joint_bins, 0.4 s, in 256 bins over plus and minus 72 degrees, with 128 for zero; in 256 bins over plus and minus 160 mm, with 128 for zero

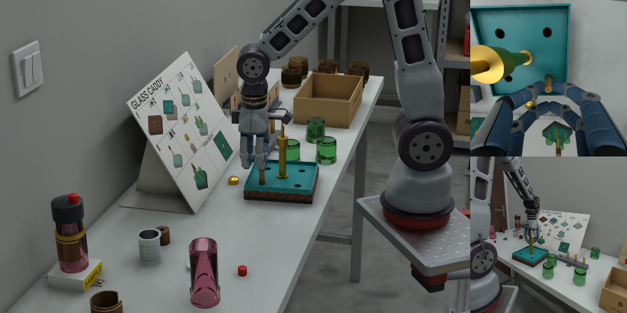R joints 22 7 127 0 45 -83, 675 -147 900, 0 0 -100, 49 87 0, 8, tips 19 -12 146, 18 12 146, -18 6 143, -18 -4 143. Torso joints 291. Base. Camera 1241 1463 1672, -28 -87 -40, -95 31 -2

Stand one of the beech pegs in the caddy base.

128 129 129 128 126 128 0 128 128 128 128 128 128 128 128 128 128 128 128 128 128 128 128
